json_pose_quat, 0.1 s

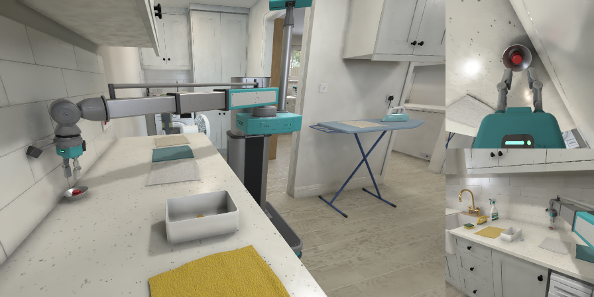R 458 -845 990, 0 -12 -99, -50 -86 10, 25. Camera 1131 -535 1260, -92 24 -31, 26 97 -1
{"arm": {"position": [0.458, -0.845, 0.990], "rotation": [0.056, 0.964, -0.261, 0.015], "gripper": 0.025}}

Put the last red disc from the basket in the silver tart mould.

{"arm": {"position": [0.458, -0.846, 1.015], "rotation": [0.054, 0.964, -0.261, 0.015]}}
